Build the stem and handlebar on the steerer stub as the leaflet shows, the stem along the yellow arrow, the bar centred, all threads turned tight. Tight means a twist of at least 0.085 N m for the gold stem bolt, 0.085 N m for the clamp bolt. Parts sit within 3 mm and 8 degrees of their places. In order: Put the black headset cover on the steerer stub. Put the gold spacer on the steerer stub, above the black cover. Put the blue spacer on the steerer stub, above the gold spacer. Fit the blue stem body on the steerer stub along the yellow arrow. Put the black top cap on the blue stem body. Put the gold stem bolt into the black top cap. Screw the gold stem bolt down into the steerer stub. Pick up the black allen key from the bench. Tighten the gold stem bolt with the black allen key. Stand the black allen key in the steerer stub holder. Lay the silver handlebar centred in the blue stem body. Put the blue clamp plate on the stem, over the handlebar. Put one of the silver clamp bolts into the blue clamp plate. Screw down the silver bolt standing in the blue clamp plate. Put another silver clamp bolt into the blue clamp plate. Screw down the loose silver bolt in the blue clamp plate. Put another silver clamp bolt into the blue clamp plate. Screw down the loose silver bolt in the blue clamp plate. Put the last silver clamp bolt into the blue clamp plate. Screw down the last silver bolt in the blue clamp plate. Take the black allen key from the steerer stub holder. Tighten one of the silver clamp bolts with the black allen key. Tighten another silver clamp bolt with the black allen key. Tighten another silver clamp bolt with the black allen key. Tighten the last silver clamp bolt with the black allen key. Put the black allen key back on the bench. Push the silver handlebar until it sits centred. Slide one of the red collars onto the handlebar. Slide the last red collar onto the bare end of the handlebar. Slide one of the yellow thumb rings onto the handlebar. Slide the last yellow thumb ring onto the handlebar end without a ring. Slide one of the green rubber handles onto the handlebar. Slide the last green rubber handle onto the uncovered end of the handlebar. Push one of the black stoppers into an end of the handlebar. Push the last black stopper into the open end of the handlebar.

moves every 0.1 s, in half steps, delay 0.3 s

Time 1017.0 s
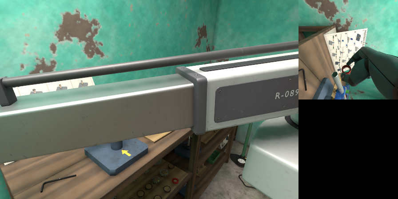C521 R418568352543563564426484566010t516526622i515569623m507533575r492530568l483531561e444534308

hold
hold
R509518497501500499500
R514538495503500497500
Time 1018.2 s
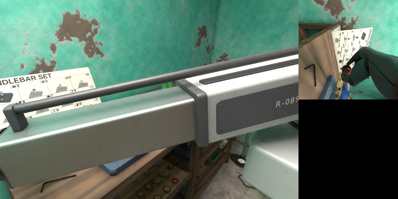C521 R423578351544560566425484565010t516526622i515569623m507534577r492530570l483531562e448543307

R516498520
R527500532
R535500541
R539498548
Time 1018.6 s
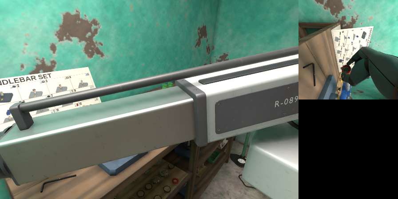C521 R425578354544560566426484565010t516526622i515569623m507534577r492530570l483531562e450543309

R542498551
R542500551
R542500548
R541498547
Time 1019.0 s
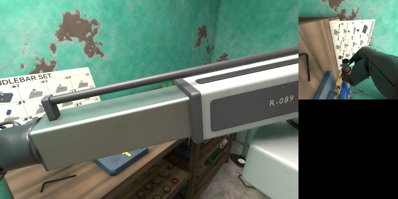C521 R433578364544561566426484565010t516526622i515569623m507534577r492530570l483531562e458543318

R531498536
R520500525
R514500517
R511500515
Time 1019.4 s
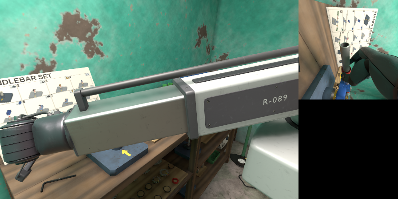C521 R441578373544561566425484565010t517526622i515569623m507534577r492530570l483531562e467543326

R507500510
hold
hold
Rt500502500i500498500
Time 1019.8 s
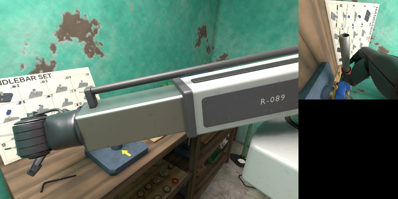C521 R444578375544561566425484565010t517526622i515569623m507534577r492530570l483531562e469543328

Rt500501500i500501500l499500500
Rt500499500l500500499
Ri500501500l501500500
Rt500499500i500501500l501500500
Rt500498500i500501500
Rt500495500i500505500r500500501l500500501
Rt499493500i500507500m500501504r500501503l500500502
Rm500501506r500500505
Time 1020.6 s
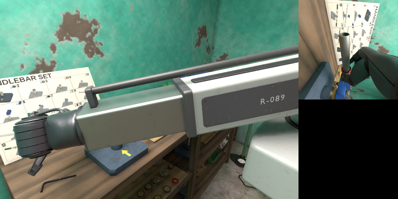C521 R444578375544561566426484565013t516525622i515571623m507534577r492530570l482531562e469543328

Rt499497500i500502500r500500505l500500505
Rm499501505r500501505l500501506
Rm499501503l500501506
Rm499501503l500501504
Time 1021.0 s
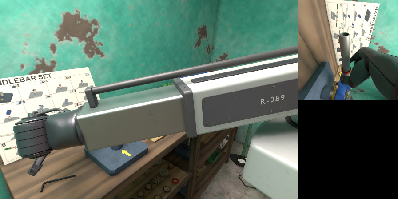C521 R444578375544561566426484565023t516518622i515578623m507535583r492530574l482531564e469543328

Rm500501502
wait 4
R497494497
R489484485
R485476478
